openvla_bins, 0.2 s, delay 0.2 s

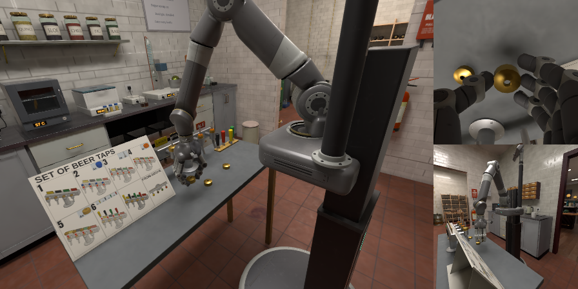R -114 142 906, 5 91 42, -92 21 -34, 35, tips 0 -28 175, 30 24 177, 0 30 178, -30 24 177. Base. Camera 1392, -6 -91 -42

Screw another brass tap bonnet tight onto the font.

127 111 127 126 103 115 34 128 128 128 128 128 128 128 128 128 128 128 128 128 128 128
